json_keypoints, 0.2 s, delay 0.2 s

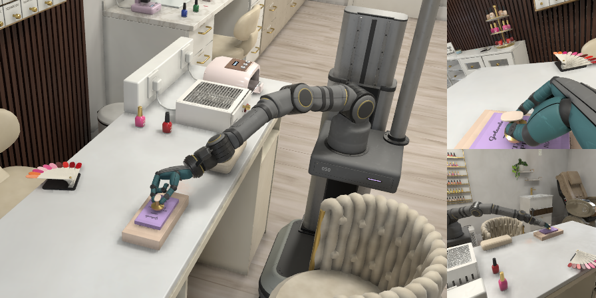R 693 -411 71, 85 0 -53, 0 -100 0, 2, tips 13 28 104, 13 49 105, 6 37 54. Camera 1766 64 906, -83 -24 -50, -32 95 7
{"arm": {"points": [591.5, -411.2, 134.0, 693.4, -400.1, 70.7, 693.4, -422.3, 70.6], "thumb": [12.8, 28.3, 104.2], "index": [13.2, 49.5, 105.2], "middle": [5.7, 36.8, 54.4]}}

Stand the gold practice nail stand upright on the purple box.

{"arm": {"points": [591.4, -411.5, 126.4, 693.4, -401.4, 63.2, 693.4, -421.6, 63.1], "thumb": [13.6, 35.1, 102.4], "index": [14.1, 42.9, 103.3], "middle": [5.7, 36.8, 54.2]}}
